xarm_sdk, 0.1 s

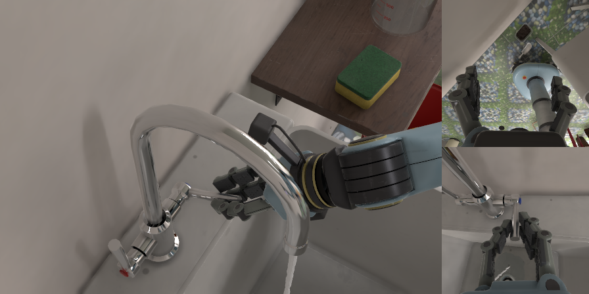R 505 -537 932, 64 -40 -66, -60 -79 -11, 13. L 502 241 927, 0 0 -100, 0 -100 0, 104. Camera 613 -84 1767, -12 -53 -84, -97 24 -1
right.set_servo_cartesian([504.9, -536.5, 932.3, -170.2, -48.3, -44.6])
right.set_gripper_position(109)
left.set_servo_cartesian([501.6, 241.0, 926.8, -180.0, 0.0, 0.0])
left.set_gripper_position(850)

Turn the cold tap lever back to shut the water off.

right.set_servo_cartesian([506.8, -538.2, 936.8, -169.8, -47.8, -44.9])
right.set_gripper_position(69)
left.set_servo_cartesian([501.6, 241.0, 926.7, -180.0, 0.0, 0.0])
